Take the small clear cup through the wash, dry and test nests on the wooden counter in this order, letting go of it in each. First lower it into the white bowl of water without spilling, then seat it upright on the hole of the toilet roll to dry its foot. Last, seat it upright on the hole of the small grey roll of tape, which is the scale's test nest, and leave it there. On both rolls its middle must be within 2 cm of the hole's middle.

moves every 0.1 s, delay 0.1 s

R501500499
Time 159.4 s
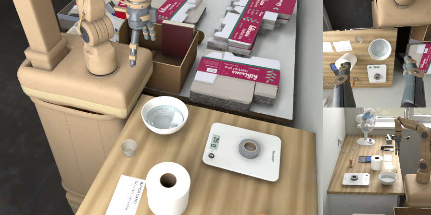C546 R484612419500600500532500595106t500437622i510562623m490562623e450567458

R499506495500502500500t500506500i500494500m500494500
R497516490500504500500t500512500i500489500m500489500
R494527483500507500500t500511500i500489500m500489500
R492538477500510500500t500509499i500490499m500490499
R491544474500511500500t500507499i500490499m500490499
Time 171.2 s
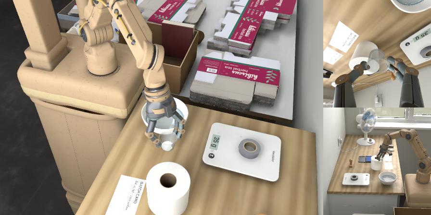C546 R500651369516595473586499551041t500472622i510527623m490528623e466584427

R503500457499505500500
R502500469499503500500
R501501480498502500500
R501501490
hold
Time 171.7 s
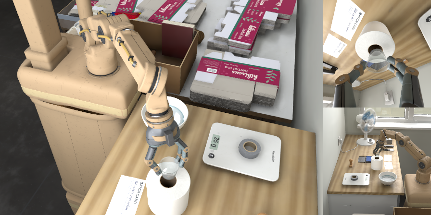C546 R500651352514595471590500544041t500472622i510527623m490528623e469600416

hold
hold
hold
hold
hold
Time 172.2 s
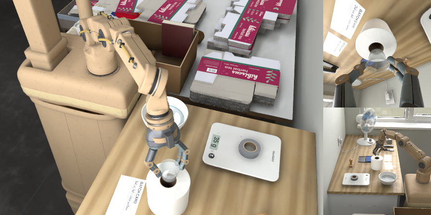C546 R501651352514595471590500544041t500472622i510527623m490528623e469600416

hold
hold
R499508499502500499500
R498515499
R499516499501500499500
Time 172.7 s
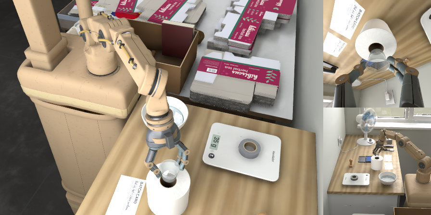C546 R501652352515595472590499544041t500472622i510527623m490528623e469600415

R500513499
R500511500501500500500
R500510500t500504499i500496499m500497500
R500506500t500501500i500499500m500499500
Rt500499500i500501500m500501500
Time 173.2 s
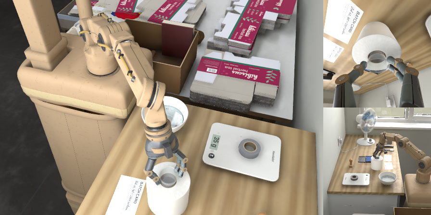C546 R500659352516595474590497544041t500472622i510527623m490528623e469602415

Rt500499500i500502500m500501500
Rt500498500i500502500m500502500
Rt500498500i500503500m500503500
Rt500494500i500506500m500506500
Rt500491500i500509500m500509500
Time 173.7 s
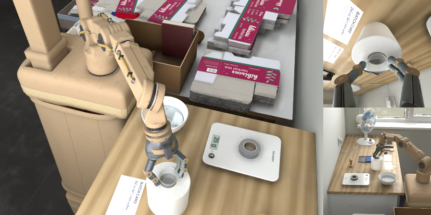C546 R500660352516595474590497544046t500470622i510529623m490530623e469602415

Rm500507500
hold
hold
hold
hold
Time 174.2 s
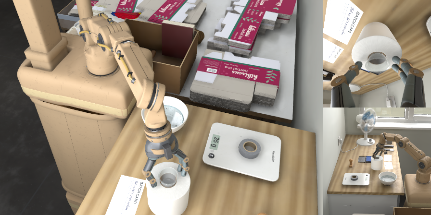C546 R500660352516595474590498544062t500461622i510538623m490538623e469602415

hold
R500500499497500499500t500502500i500499500m500499500
R500500500494500498500t500506500i500496500m500496500
R500500502491501497500t500501500i500499500m500499500
R500500502489501495500t500505500i500496500m500496500
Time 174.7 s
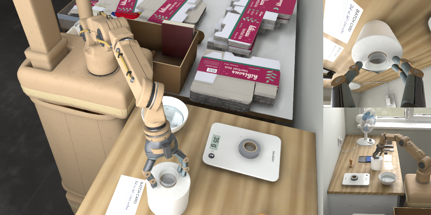C546 R500660351517594469590498545060t500463622i510537623m490537623e468598416

R500500502489500495500t500499500i500499500m500499500
R500500501490500496500
R501501501492500497500
R501501501495500498500
hold
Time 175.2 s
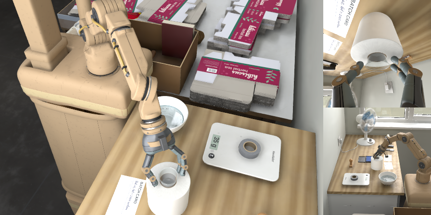C546 R500660352524585452590500544057t500464622i510535623m490535623e466588422

hold
hold
Rt500506500i500494500m500494500
Rt500511500i500489500m500489500
Rt500512500i500489500m500489500
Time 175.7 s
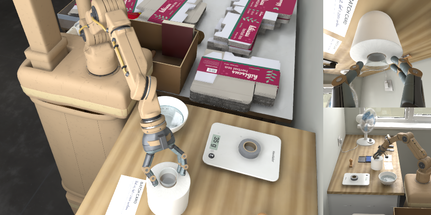C546 R500660352524584451590500544052t500466622i510533623m490532623e466588423

Rt500503500i500497500m500497500
Rt500505498i500498499m500496499
hold
R500496499t500507499i500495499m500494499
R500487499
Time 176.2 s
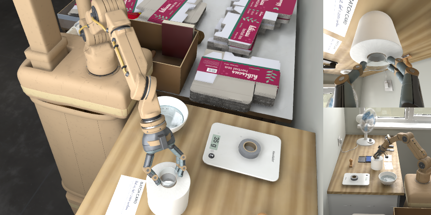C546 R500660352524584451590500544042t500471622i510527623m490528623e466588423

R500483500
R500486500
R501491500
R501496499
hold
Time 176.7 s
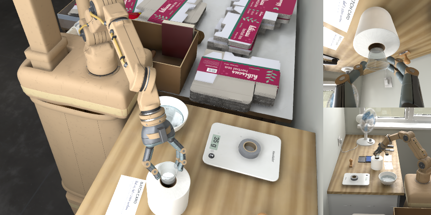C546 R500653352524584451590500544041t500472622i510527623m490528623e465585424

hold
R500500500
R504498502
R511494506501499499500
R522495513502497498500
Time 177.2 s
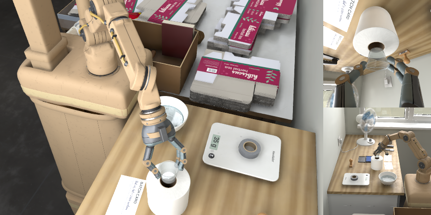C546 R502652353524584451590500544041t500472622i510527623m490528623e465585425

R533499520503496497500
R541503523503496497500
R544506525504496496500
R544509526505496496500
R544510526504496497500
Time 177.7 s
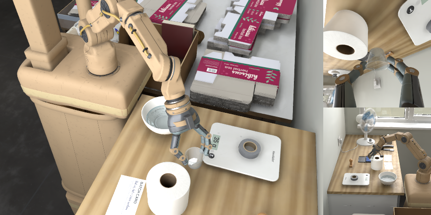C546 R519652363531585457587493549041t500472622i510527623m490528623e472586428

R544511526504496497500
R544512526505496496500
R544514526505496497500
R543515525505497497500
R541515524505497497500
